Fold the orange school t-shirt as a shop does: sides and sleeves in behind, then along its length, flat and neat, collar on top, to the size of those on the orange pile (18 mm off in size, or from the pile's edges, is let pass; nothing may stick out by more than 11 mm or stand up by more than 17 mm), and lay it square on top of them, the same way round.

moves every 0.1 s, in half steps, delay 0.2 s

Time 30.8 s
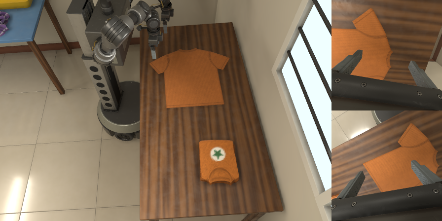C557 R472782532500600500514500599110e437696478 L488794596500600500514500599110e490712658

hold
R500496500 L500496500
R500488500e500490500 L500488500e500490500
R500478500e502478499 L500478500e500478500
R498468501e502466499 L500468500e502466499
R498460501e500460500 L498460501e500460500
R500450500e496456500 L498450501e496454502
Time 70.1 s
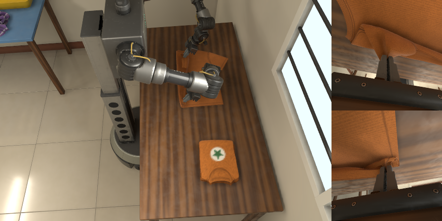C557 R512849490445584497506500400004e539753445 L515838573453588497505500400003e527742621

R499494498501500502500 L481464497
R499494498 L478464499e500470511
R497494499 L473468499e504462505
R496494500499500503500 L469470499
R496494500 L464474498
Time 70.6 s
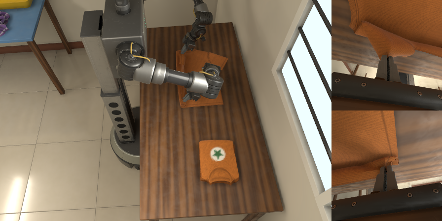C557 R512848490445583497506500400004e539752444 L511829572454589497505500400003e527736624

R496496500 L463480497
R496496500 L462488497
R496494500499502503500 L464494498
R496494500 L464500498
R496496500501500502500 L468504497
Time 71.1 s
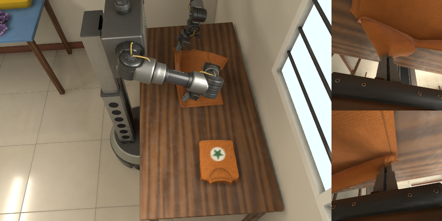C557 R511847490444583497506500400004e539752444 L502823572453588497505500400003e526732627

R496498500501500502500 L471508498
R497498499499500503500 L475510498
R497498497 L478512499
L482512499
L491508500
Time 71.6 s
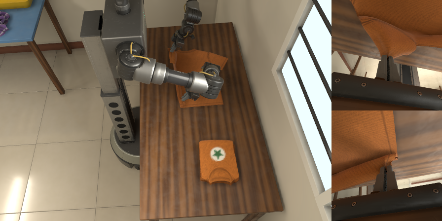C557 R510846490442581497505500400004e539752444 L493824571453588497505500400003e525735627

R498500501 L496502500
hold
hold
hold
hold
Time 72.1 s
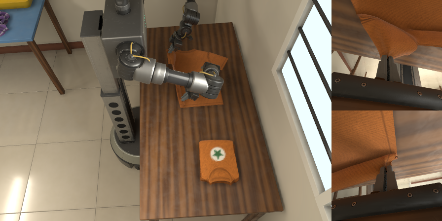C557 R509845490442581497505500400004e539752444 L491826571453588497505500400003e525737628

hold
L502500499
R500500500501500502500 L506502499500500504500
R502500499500500504500 L512506501500500509500
R502500499500500504500 L516508502499500512500
R502500499500500504500 L521510502499500513500
R502502499501500506500 L522512501499500513500
R502502499499500507500 L526514499499500513500
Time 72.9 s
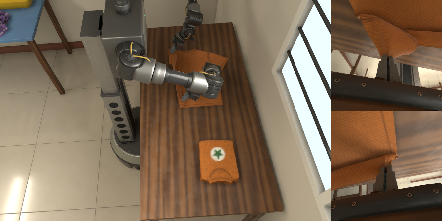C557 R509845490439580497505500400004e539752444 L494827572447585497505500400003e525738627

R503502501499500507500 L529516500499500513500
R503502501501500506500 L529518502499500513500
R503504501501500506500 L529522502499500513500e514506467
R503504501498500505500 L531524501500500511500
R502504499498500505500 L533522501500500509500
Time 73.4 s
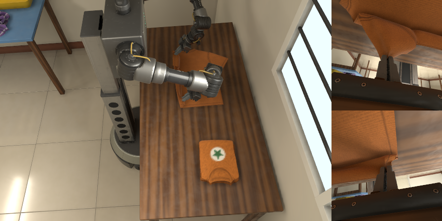C557 R510846490435576497505500400004e539753447 L500831572438578496505500400003e527740622

R504504498500500504500 L531524501500500509500
R504504500500500504500 L528524503500500509500
R504504500500500504500 L527524501500500509500
R503504501500500504500 L525524502501500506500
R502504499500500504500 L520522500500500504500
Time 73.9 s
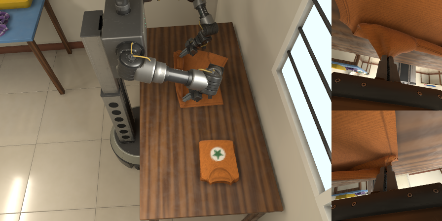C557 R511847490431573496505500400004e539754450 L508837572430571496505500400003e530744611

R504504498 L516520502500500504500
R504504500499500503500 L516520502
L513518501
R503502501 L509514500501502502500
R502502499501500502500
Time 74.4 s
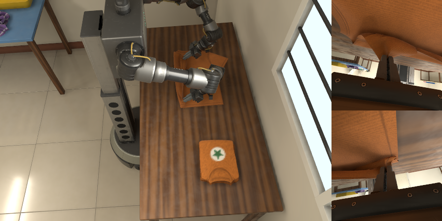C557 R512848490429570496505500400004e538755454 L514844573426568496506500400003e532749601

L502502499500500500500
hold
hold
hold
hold
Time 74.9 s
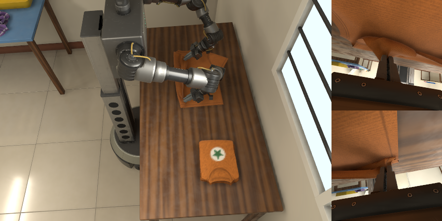C557 R512849490428569497505500400004e538756455 L515845573426567496505500400003e532750598

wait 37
R500500500500500500510 L500500500500500500510
hold
hold
hold
hold
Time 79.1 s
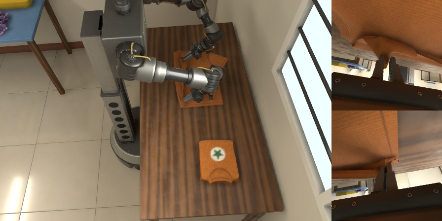C557 R512849490428569497505500400008e538756455 L515845573426567496505500400013e532750598

hold
R502500499
R504500500 L504500500
R509500500 L509500500
R513500501 L513498501
R516500502500500500503 L516498502500500500503
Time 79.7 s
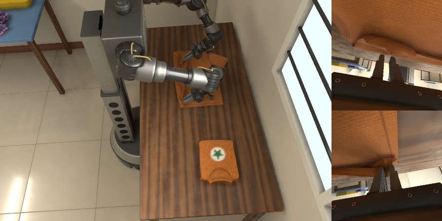C557 R513849490428569497505500400014e538756455 L516845573426567496505500400013e532750598

R521498502 L521500502
R522498501499500498506 L522500501500500500509
R525496502 L524496500
R527494501500500500506 L527494501500500500506
R527490501 L529490500
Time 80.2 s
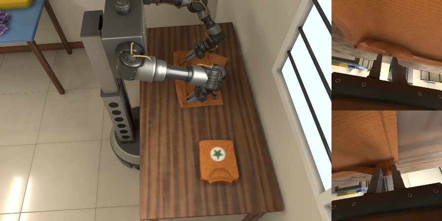C557 R518848490428570497505500400022e538755459 L521845573426567496505500400022e533750592

R528488503 L529486500
R529482502500500489500 L529482502502500490500
R533478501499500478500 L532478503501500478500
R535474500501500473500 L535472504500500471500
R534474502501500473500 L534472502502500471500
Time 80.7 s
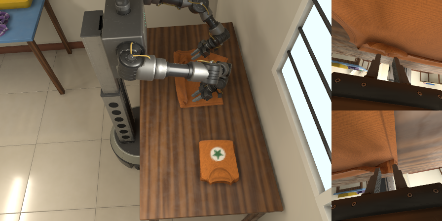C557 R526845490432573497505500400028e539751463 L529841573429571497505500400028e534748587

R534476502502500475500 L534474502503500472500
R534476502502500475500 L535474500501500473500
R530478504503500477500 L532476499499500474500
R528480503501500478500 L529476500500500476500
R527480501502500479500 L526478504501500478500
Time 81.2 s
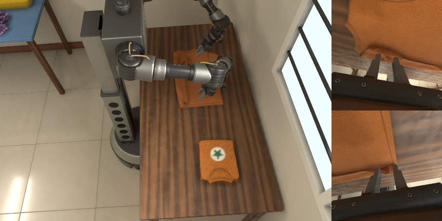C557 R536838491451587497505500400028e542742451 L539834574450587498505500400028e534736603

R524482500503500481500 L523482503502500479500
R522484501501500482500 L522484501501500482500
R520486500500500485503 L520484500500500485503
R516488502501500487500 L518486501501500487500
R514490502501500488500 L513488501501500488500
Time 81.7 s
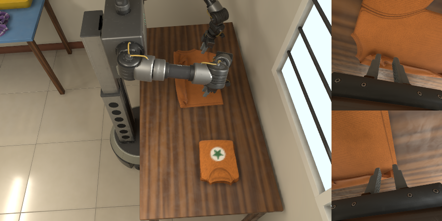C557 R542834491468595498505500400028e543735445 L545829574467594498505500400028e533729612

R507494501 L507494501501500493500
L504498500
hold
hold
hold
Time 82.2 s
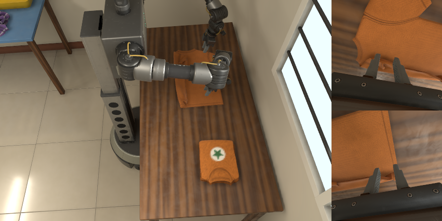C557 R545832492474597499505500400031e543733444 L548827574474597499505500400031e532726614

hold
R481498497500500496497 L477500497498500496496
R463498497500500491495 L456504495499500492493
R450498496500500491500 L441506496500500491500
R446498496500500491497 L434508495500500491497
R443500495500500489500 L431510494501500488500
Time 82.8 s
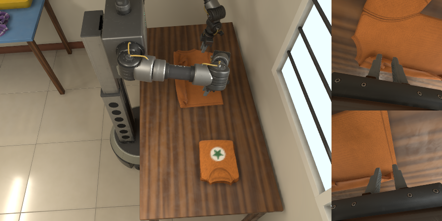C557 R541832491477597499505500400026e543733441 L544828574477597499505500400024e531727617

R438504495501500488500e498504490 L429514493501500488497
R436506494501500488500 L427516493500500489500
R438508493501500488496 L428518495500500489497
R440512494500500491500 L431522494500500489500
R441516496500500491497 L433528493500500491497e499532494
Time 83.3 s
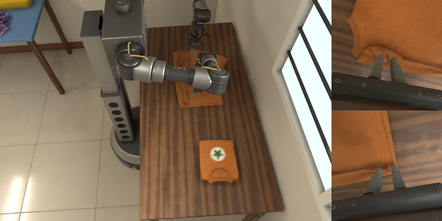C557 R525832490487599500505500400023e542735437 L525831572487599499505500400018e527731624

R448522497500500491500 L440532494500500491500
R454526494501500493500 L447534495501500493500
R463530495499500494500 L457536497501500493500
R470532496499500494500 L468538497
R477534497 L475540498500500496500
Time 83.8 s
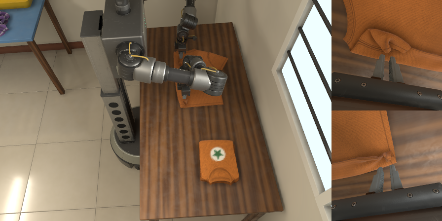C557 R511837488496600500505500400016e541743441 L508838571496600500505500400012e526740623

R484536498499500498500 L482540499
R490538498499500498500 L488538499
R496536500501500497500 L495536498499500498500
R500532500 L500532500
R502528499 L503528501
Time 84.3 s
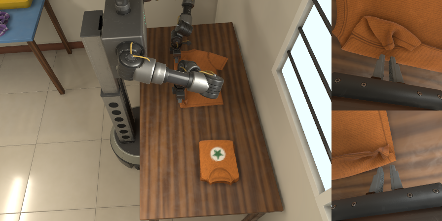C557 R505847488499600500505500400016e539752443 L502849570499600500505500400012e524751621

R508516499 L507518501
R513504501 L511506500
R516500502 L517500499
R519498503 L520498500
R521498502e505486498 L522498501e505486498
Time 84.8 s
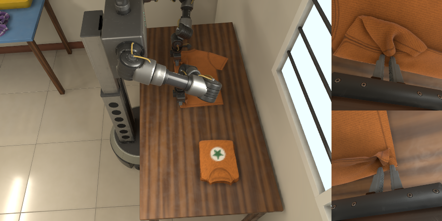C557 R507853488500600500505500400016e537756442 L503855570500600500505500400012e522756622

R522498501499500503500 L525500502
R524500500 L527500501
R524500500501500502500 L527500501
R524500500502500504500 L527500501
R524502500500500504500 L527500501
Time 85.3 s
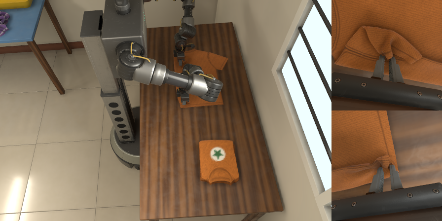C557 R512852488499600500505500400016e538754440 L509855571500600500505500400012e523753622

R522502499500500504500 L527500501
R520502500500500504500 L525500502
R518502501500500504500 L523500503
R516504502500500504500 L521500502
R513504501500500504500 L518500501
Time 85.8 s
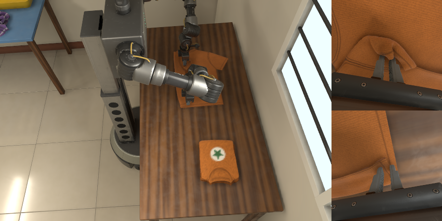C557 R518853488495600500505500400016e538752438 L517855571500600500505500400012e523751622

R511502500 L513500501
L509500500
hold
R500500500
hold
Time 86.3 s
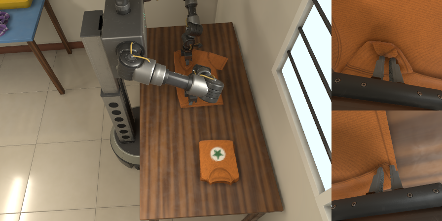C557 R521854488492600500505500400016e538752438 L521855571500600500505500400012e524750622

hold
R500496500 L509500500
R502490499500502500500 L521498502
R504486500500504500500 L526498504
R504486500500504500500 L526500504
R504486500500504500500 L523500503
R504484500499506498500 L523500503
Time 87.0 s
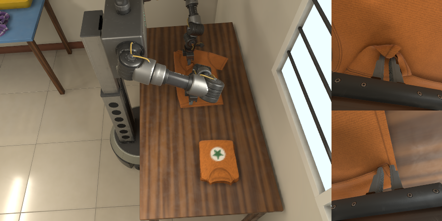C557 R522852488492600500504500400016e539750438 L524855572500600500505500400012e524749622

R507484501499506498500 L521500504
R509482500499508498503 L521498504
R513482501499510498500 L522498501
R516482502499512498504 L522500501
R518480501499512498500 L521500502
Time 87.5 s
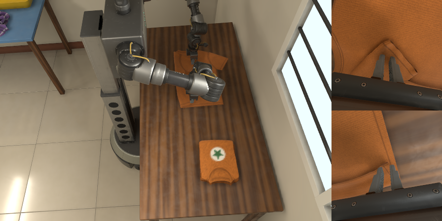C557 R524848488493600500499500400016e540747437 L530855572500600500505500400012e525748622

R520480500499514498500 L521498504
R523480503499516498500 L523498503
R525482502499516498500 L521498502e507490492
R528482503499518498500 L521498502
R529482502499520498504 L523498503
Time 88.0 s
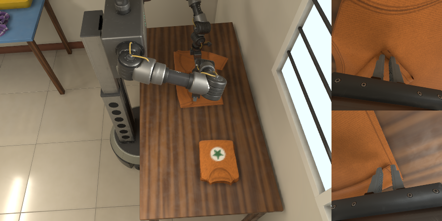C557 R529842489495600500486499401020e541744436 L537855573500600500505500400012e526748621

R532482503499522498500 L523492503500498500500
R532484503499522498505e504482505 L528486503500494500503
R534484502499522498500 L528478505500490500500
R534484502499524498500 L530472504502486499507
R534486502499524498500 L528468505500480500500
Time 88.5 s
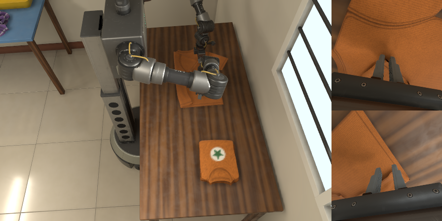C557 R537838489497600500467499406025e541740436 L543853574500600500507500400012e527745619

R537488503499522498503 L526466504500478500511
R534488502499522498500 L524462505500476500500
R534490502499522498500 L523460503500474500514
R531490501499520498500 L521462504500474500500
R529492502501518497500 L519464503500474500504
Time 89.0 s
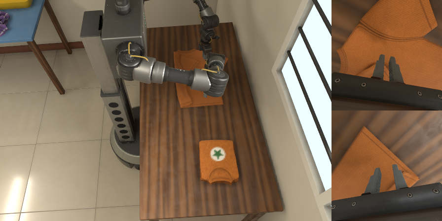C557 R546834490498600500448499415028e542737437 L550844575500600500525500403016e528740620

R528492503501518497500 L514468502500478500500
R522494501499516498503 L512474503500482500500
R513496501 L505484502500488500500
L503494501
L500500500
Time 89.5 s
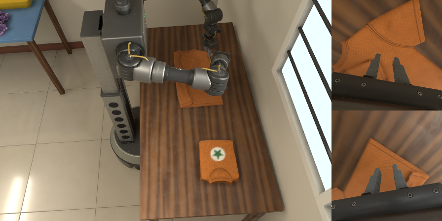C557 R554832490500600500434500425028e542736438 L555835576500600499545499411030e528735621

R498500501
hold
hold
R504502498500506500500 L509502500500492500500
R508504499500512500500 L520502500500482500500
R512506497500516500500 L525502502500478500500
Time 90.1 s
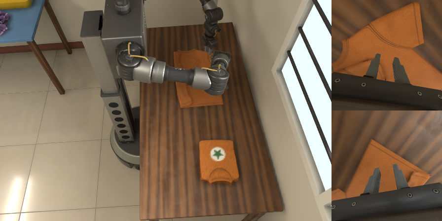C557 R555832491500600500433500425031e542736438 L555835576500600499547499412030e528735621

R514506498500518500500 L527504501500476500500
R514508498500520500500 L531506501500472500500
R514510498500520500500 L533506501502468499500
R514512496500522500500 L534506502502466499500
R514512496500522500500 L531508501500468500500
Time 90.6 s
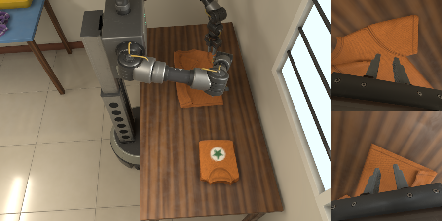C557 R558834490500600500423500436031e542738438 L562836576500600499564500423030e529737618

R514512498500522500500 L533510501500468500500
R514514498500524500500 L534510502500466500503
R514516498499524498500 L534512502500466500500
R514516498499522498500 L531516501500466500500
R513516499502522499500 L529516500500468500500
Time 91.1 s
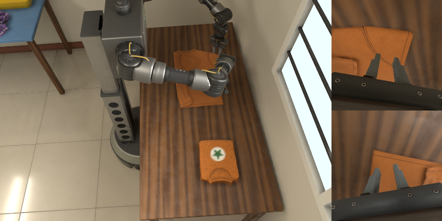C557 R562837489499600500411499454031e542741439 L571838576500600500585500447030e531740612

R512518497502522499503 L528516503501468497500
R511520495500520500500 L524516500501470497500
R510520498500520500500 L522518501500472500500
R508520499500518500500 L521518502500476500500
R505520498500516500500 L516518502500478500500
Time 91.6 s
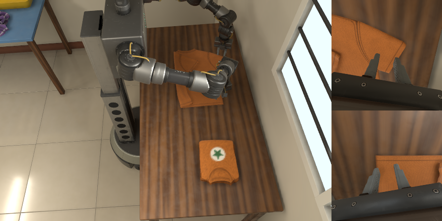C557 R565841489500600500404500471034e541745440 L578842577500600500596500472033e532745604

R505520498500514500500e500506509 L515518500500480500500
R505518498500514500500e500504509 L513518501502482499500
R504516500499512498500e497512508 L509516500502484499500
R503516501499510498500 L506516499499486498500
R502514499500508500500 L507514501499488498500
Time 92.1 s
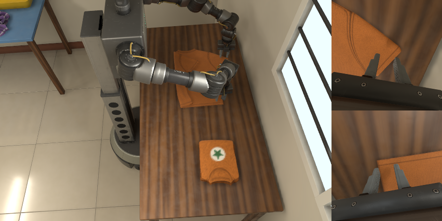C557 R567847488500600500401500488034e540748442 L583847577499600500600501495033e533750595

R502512499500508500500 L505512502500490500500
R500506500
hold
hold
hold
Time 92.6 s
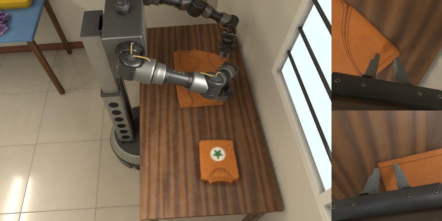C557 R568851488500600500400500495034e539751444 L585851577500600500600500505033e532753590

R500506500 L500506500
R500514500 L502512499
R497516499 L500516500
R497514499 L500514500
R500512500 L500514500
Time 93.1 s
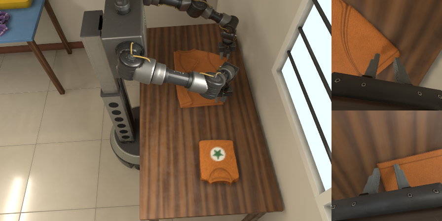C557 R568852488500600500400500495034e539752444 L585852577500600500600500505033e532754588

R500512500 L500512500
R498510501 L500512500
R498510501 L500510500
R500508500 L500508500
R500506500 L499506503
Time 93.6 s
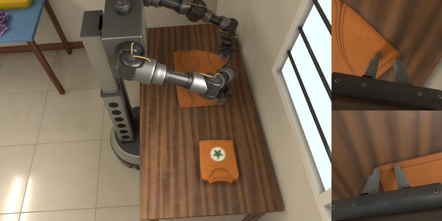C557 R567856488500600500400500495034e538754445 L585856577500600500600500505033e531757583

R500506500
R500506500500500500495 L500506500500500500496
R498506501 L498506501
R497506499500500500490 L496506502500500500490
R496506500 L496506502
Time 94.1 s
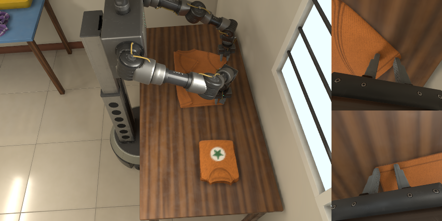C557 R567856488500600500400500495034e538755445 L585856577500600500600500505033e531758581

R496506500500500500496 L494506501501500502497
R495506498 L492506501
R495506498500500500496 L491506500501500502495
R493506499
R493506499501500502495 L494506501500500500496
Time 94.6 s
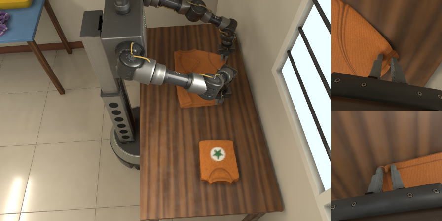C557 R566856488500600500400500495020e538755445 L584856577500600500600500505020e531757585

R493506499 L491506500
R494506501500500500497 L491506500500500500497
R491506500 L492506501
R493506499500500500495 L492506501499500503495
R493506499 L491506500
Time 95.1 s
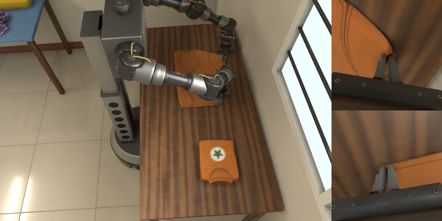C557 R565856488500600500400500495007e538755444 L583856577501600500600499505008e531756590

R493506499 L491506500
hold
hold
hold
hold
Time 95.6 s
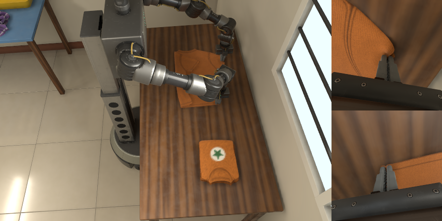C557 R564856488501600500400501495004e538755443 L581856577500600500600500505003e531756592

R497500499 L496492502
R497494499 L496480500502500499500
R497492499 L496470500
R497490499499500498500 L491466500
R496490500 L488464499499500498500e499472542
R496490500501500497500 L487462499
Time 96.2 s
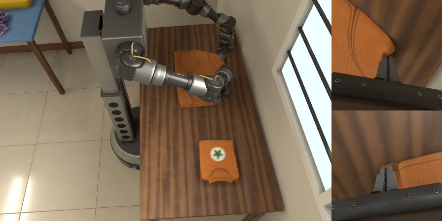C557 R563855488500600500400500495004e538755442 L581853577501600500600499505003e531754597

R496490500500500496500 L483460501500500496500
R493488499500500496500 L478460499
R491488500500500496500 L473460499500500496500
R491488500501500493500 L469460499499500494500
R489488500501500493500 L463460497499500494500
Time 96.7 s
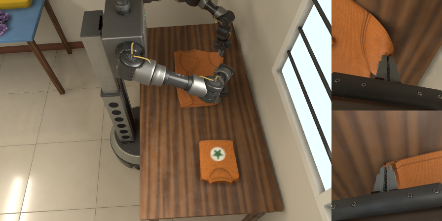C557 R562853488503600500400503495004e538753439 L577842577504600500600496505003e530747609

R488488499500500491500 L460464498499500494500
R487490499500500491500 L455468498500500491500
R485492500500500491500 L451470498500500491500e487476539
R484492498500500489500 L446472496500500491500e491468533
R484494498501500488500 L444478497500500491500e489478529
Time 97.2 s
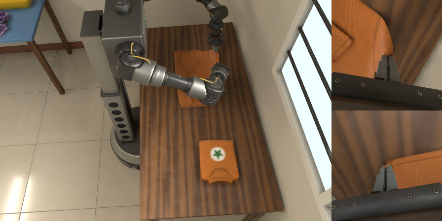C557 R559850488510599501401510495003e538752435 L567832577511599501599489505003e526743622

R484496498501500488500 L442484498500500489500e485492526
R482496499501500488500 L441490496501500488500e491490519
R482498499501500487500 L441496496501500488500e498486510
R481500497501500487500 L439502497500500489500e496496506
R483500497500500489500 L442508498500500489500e495510502
